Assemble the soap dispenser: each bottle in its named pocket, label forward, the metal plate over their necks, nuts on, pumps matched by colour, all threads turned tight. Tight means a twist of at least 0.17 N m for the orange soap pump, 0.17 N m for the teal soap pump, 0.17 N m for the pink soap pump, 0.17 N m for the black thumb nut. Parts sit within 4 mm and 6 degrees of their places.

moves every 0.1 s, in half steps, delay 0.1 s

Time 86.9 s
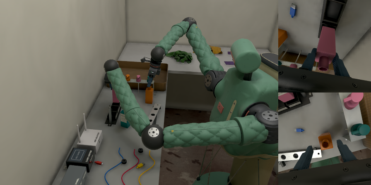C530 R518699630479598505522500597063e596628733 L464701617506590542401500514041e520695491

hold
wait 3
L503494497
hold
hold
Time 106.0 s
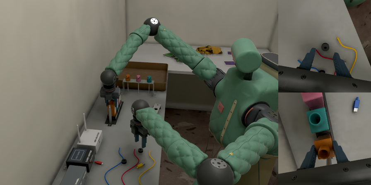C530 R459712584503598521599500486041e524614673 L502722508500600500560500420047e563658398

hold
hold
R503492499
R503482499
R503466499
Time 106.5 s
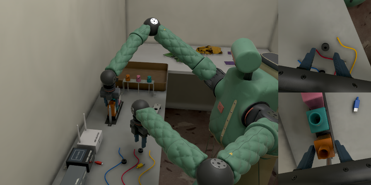C530 R459712584503598521599500486052e524614673 L502722508500600500560500420047e563658398

R504448500500500500511
R509428499
R524424499497502501500e515486506
R556446499496506500500e521494523
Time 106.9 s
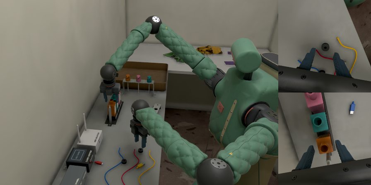C530 R460702584503598520599500486063e528610674 L502722508500600500560500420047e563658398

R585482502493508501500
R601516501490510503500
R611538503488510502500
R613548502489510500500
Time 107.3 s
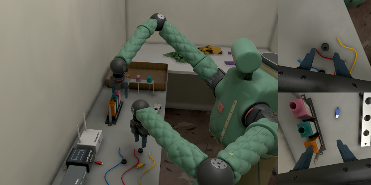C530 R476697585502599515598501481063e535609683 L502722508500600500560500420047e563658398

R613550502489510500500e515528545
R618550500488510502500e515532545
R614550500488510502500
R603544502488508502500
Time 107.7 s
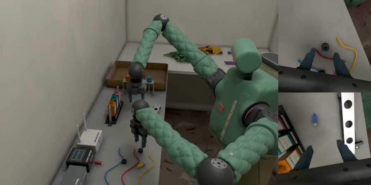C530 R500709585501600507596501474063e541614694 L502722508500600500560500420047e563658398

R587536503491506501500
R568528501496504500500
R549520500
R529510498
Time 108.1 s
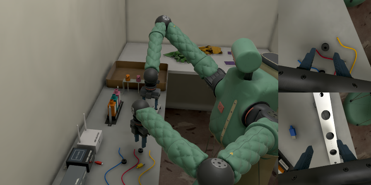C530 R519717586500600501595500469063e545617700 L502722508500600500560500420047e563658398

R513502499
hold
hold
R503500499
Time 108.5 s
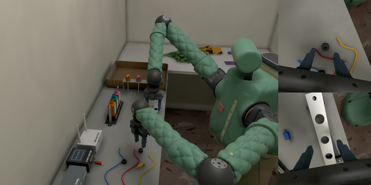C530 R522719586500600501595500469063e545617701 L502722508500600500560500420047e563658398

R503506499
R503522497e478516491
R503536497e470520488
R503540499e472516489
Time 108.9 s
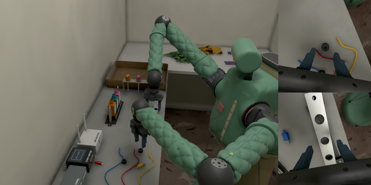C530 R522720586500600501595500469063e544618700 L502722508500600500560500420047e563658398

R503538499
R503524499500502500500
R503510499
R503502499
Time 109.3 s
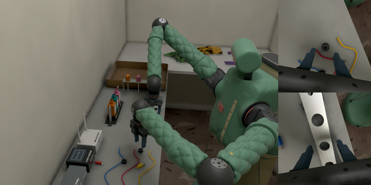C530 R523729586500600501595500469063e540621698 L502722508500600500560500420047e563658398

hold
hold
R501496498499500502460
R503496499499500502460
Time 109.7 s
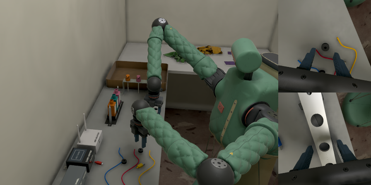C530 R523730586501600500595500468063e540621698 L502722508500600500560500420047e563658398

R502496501500500500460
R502496501500500500460
hold
hold
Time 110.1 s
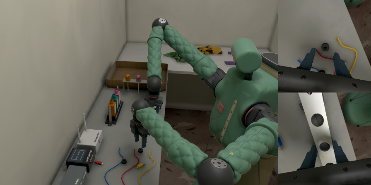C530 R523730586500600500595500468041e540621699 L502722508500600500560500420047e563658398

R501494496
R501488498
R503474499
R500458500
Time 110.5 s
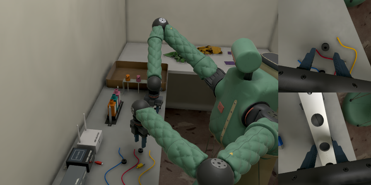C530 R522729586500600500595500468041e540621699 L502722508500600500560500420047e563658398

R487438501500498500500
R470424505500496500500
R445424513500492500500e514500512
R424428517500492500500e507506509
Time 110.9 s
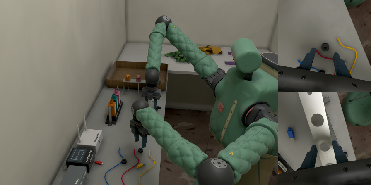C530 R518716587500600500595500470041e546618702 L502722508500600500560500420047e563658398

R408438521500492500500e497506501
R399446522502490501500e488504491
R399456522502490501500
R394460522502490501500
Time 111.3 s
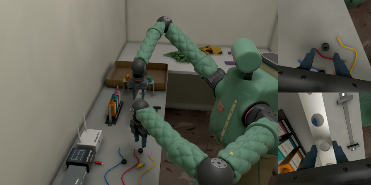C530 R497704592501600500597499477041e548619704 L502722508500600500560500420047e563658398

R392464523499490502500
R394470522499490502500
R406478520501492503500e465506473
R417486519501494503500
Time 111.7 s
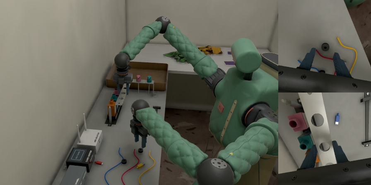C530 R474697597501600500599499484041e544619701 L502722508500600500560500420047e563658398

R441498513
R463506507
R484508502
R497504501
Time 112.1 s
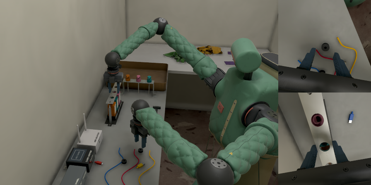C530 R462698600500600500599500486041e540620698 L502722508500600500560500420047e563658398

hold
hold
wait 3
R501496496
hold
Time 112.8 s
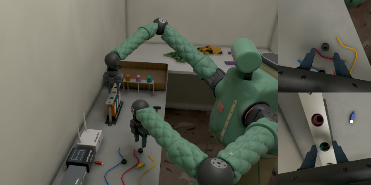C530 R462699600500600500599500486041e540621698 L502722508500600500560500420047e563658398

hold
hold
hold
R504500501
R504508501
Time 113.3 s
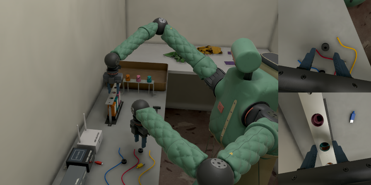C530 R462699600500600500599500486041e539620698 L502722508500600500560500420047e563658398

R504514501
R502518501
R503522499
R503522499
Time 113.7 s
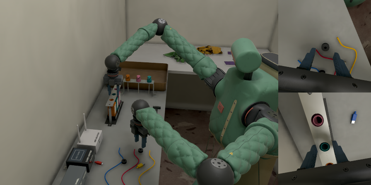C530 R462703600500600500599500486041e539622698 L502722508500600500560500420047e563658398

R504516500
R504508500
R503502499
hold
